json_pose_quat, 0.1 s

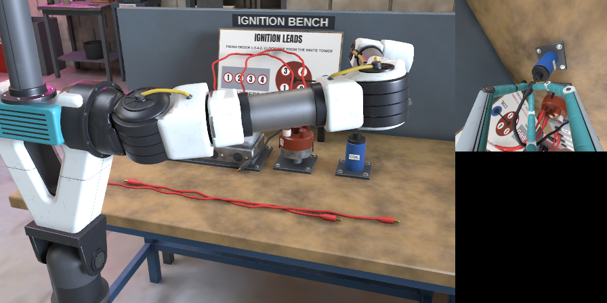R 706 -492 171, 56 29 -78, -66 73 -20, 12, tips 0 -14 198, 9 5 197, -11 8 198. Base. Camera -615 -610 699, 84 34 -43, 36 -93 -4
{"arm": {"position": [0.706, -0.492, 0.171], "rotation": [0.332, -0.370, 0.868, 0.023], "gripper": 0.012, "thumb": [0.000, -0.014, 0.198], "index": [0.009, 0.005, 0.197], "middle": [-0.011, 0.008, 0.198]}, "base": [0.000, 0.000, 0.000]}

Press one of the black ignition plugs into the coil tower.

{"arm": {"position": [0.706, -0.492, 0.170], "rotation": [0.342, -0.362, 0.867, 0.028], "gripper": 0.000, "thumb": [-0.001, -0.004, 0.194], "index": [0.007, 0.004, 0.197], "middle": [-0.002, -0.006, 0.192]}}
